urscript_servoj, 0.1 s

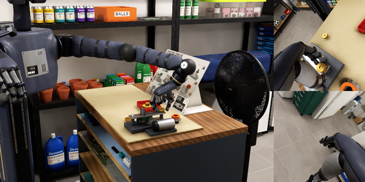R joints 3 113 15 121 97 -62 39, 454 -353 306, 0 0 -100, 100 0 0, 96, tips 15 -12 123, 21 106 124, 4 106 125, -13 107 122, -28 104 102. L joints 86 27 -93 32 116 -113 -137, 586 307 94, 0 1 -100, 82 57 0, 30, tips 13 -24 124, 24 -69 125, 5 -69 126, -10 -42 57, -22 -41 51. Torso joints 663. Base. Camera 1283 -883 590, -55 78 -29, 82 58 0
servoj([0.0472, 1.9787, 0.2583, 2.1071, 1.6872, -1.0827, 0.6808]) # right
rq_move(0) # right
set_thumb([0.015, -0.012, 0.123]) # right
set_index([0.021, 0.106, 0.124]) # right
set_middle([0.004, 0.106, 0.125]) # right
set_ring([-0.013, 0.107, 0.122]) # right
set_little([-0.028, 0.104, 0.102]) # right
servoj([1.4943, 0.4741, -1.6152, 0.5560, 2.0204, -1.9669, -2.3919]) # left
rq_move(175) # left
set_thumb([0.013, -0.024, 0.124]) # left
set_index([0.024, -0.069, 0.125]) # left
set_middle([0.005, -0.069, 0.126]) # left
set_ring([-0.010, -0.042, 0.057]) # left
set_little([-0.022, -0.041, 0.051]) # left
set_torso([0.663])
set_base([0.000, 0.000, 0.0000])

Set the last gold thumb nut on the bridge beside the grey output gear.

rq_move(153) # left
set_thumb([0.014, -0.020, 0.124]) # left
set_index([0.023, -0.073, 0.125]) # left
set_middle([0.006, -0.073, 0.126]) # left
set_ring([-0.010, -0.040, 0.064]) # left
set_little([-0.022, -0.040, 0.055]) # left
set_base([0.000, 0.000, -0.0003])
